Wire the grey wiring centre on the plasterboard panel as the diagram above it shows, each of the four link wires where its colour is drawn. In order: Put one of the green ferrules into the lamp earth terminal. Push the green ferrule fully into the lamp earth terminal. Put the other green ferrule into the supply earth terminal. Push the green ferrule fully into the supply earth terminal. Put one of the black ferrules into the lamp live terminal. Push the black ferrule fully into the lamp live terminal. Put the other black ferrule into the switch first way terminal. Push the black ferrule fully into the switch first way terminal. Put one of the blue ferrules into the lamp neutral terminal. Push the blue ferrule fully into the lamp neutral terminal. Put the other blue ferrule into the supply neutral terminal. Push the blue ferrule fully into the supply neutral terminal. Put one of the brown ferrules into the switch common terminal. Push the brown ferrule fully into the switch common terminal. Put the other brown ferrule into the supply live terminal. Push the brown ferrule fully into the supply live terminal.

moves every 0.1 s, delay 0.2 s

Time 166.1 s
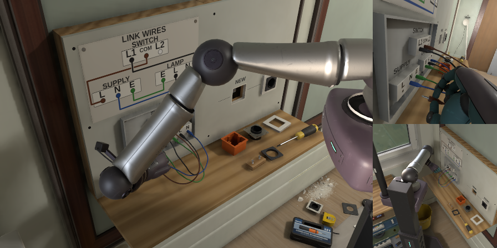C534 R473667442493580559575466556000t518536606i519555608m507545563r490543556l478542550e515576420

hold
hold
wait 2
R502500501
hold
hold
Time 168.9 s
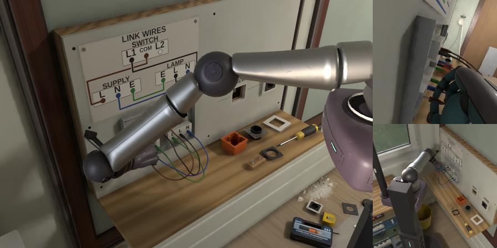C534 R467667449500585553577466554000t517536606i519555608m507545563r490543556l478542550e516582420

Rt503521487i504480485r500500501l500500501
Rt504527479i505475477
Rt505528479i506475477
R501499502t505528478i507474476r500500499
R500499503t504526481i506475479l501500499
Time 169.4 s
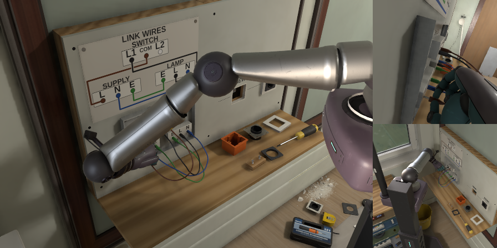C534 R467667449500585553577466554000t517537606i519555608m507545563r490543557l478542551e516582420

R499499504t505528478i507473476
R498499505
R497499506
R497499507
R496498507
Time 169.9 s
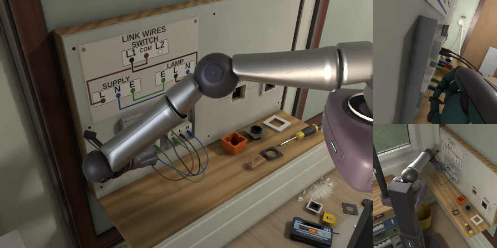C534 R467667450501585553577466554000t516537606i519555609m507545563r490543556l478542550e516583420

R497498506
hold
hold
hold
hold
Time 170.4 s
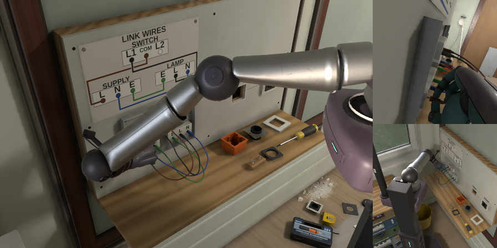C534 R466667451501585553577466554000t516538606i518556609m507545563r490543556l478542550e516584419

R500498502t504520487i505478484
R503498499t501506497i501493496
R506499495500498500500t500499500i500501500
R510500491500496500500t500497500i500504500
R513502488t500495500i499506500m500500501r500500501
R513502489t500495500i499506499m500499505r500497503l500499503
R509501493t501498500i499503499m500500506r500498506
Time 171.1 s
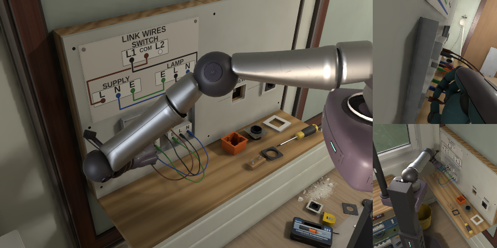C534 R467667450499584554576466555000t516536607i518557609m507545563r490543556l478542550e516581421

Ri500500499m500500506r500499504l501498506
Rt501501500m499500506r500500506l500499503
hold
Rr500500504l500500502
Rm500500502r500500502
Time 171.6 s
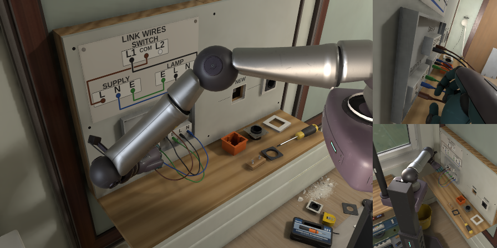C534 R470668446498584554575466556005t517532607i518562608m507544570r490540562l479540556e516579421

R501499501t501504500i501495500l501499504
Rr500500501
R500499502i500495500
Rt500502500i500495500
Ri501495500
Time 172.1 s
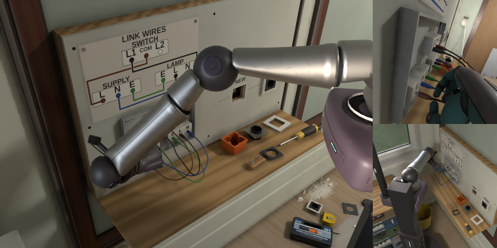C534 R470668446499584554575466556000t518536607i519557608m506544574r490540566l479539560e516579421

R500499502t500497500i501497500
R500499503t500503497i501494497m500500499r500500499l500500499
R498499504t501511494i502489493m500500497r500500497l501500497
R497499505t501510496i501492495
R496498507t502509496i502492495m500500497r500500497l501501497
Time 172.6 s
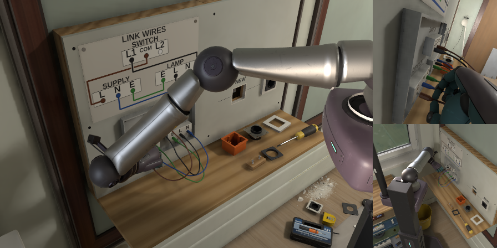C534 R469668447499584553575465556000t517537605i519552607m506544573r490540565l479539559e516579421

R496498508t502511495i502490494m500500497r500500497l501500497
R495498510t503513493i503488492m500500497r500500497
R494498511t503514492i503487491m500500497r500500497l500500498
R493497512t504516491i504485490m500500497r500500497l500500498
R492497513t504517490i504483488m500500497l500500498
